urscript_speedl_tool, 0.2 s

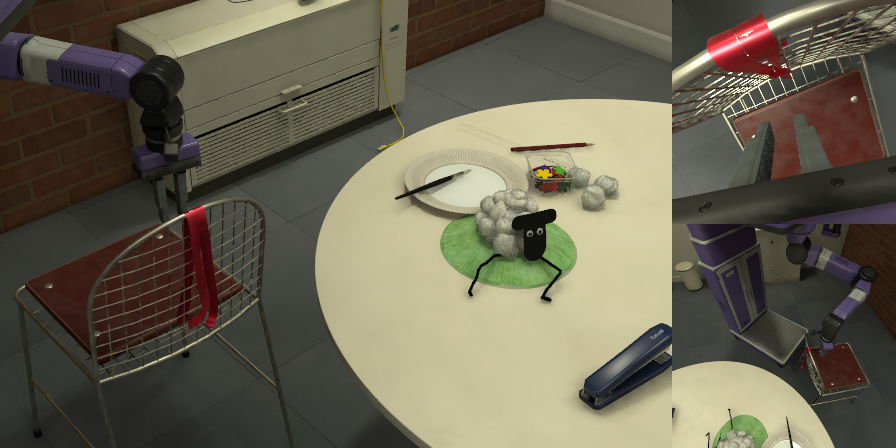R -301 952 1413, 0 100 0, -85 0 -52, 24. Camera 1684, 0 57 82, 100 0 0

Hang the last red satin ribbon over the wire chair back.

speedl(in_tool([0.000, 0.000, 0.000, 0.00, 0.00, 0.00]), a=5)
rq_move(200)
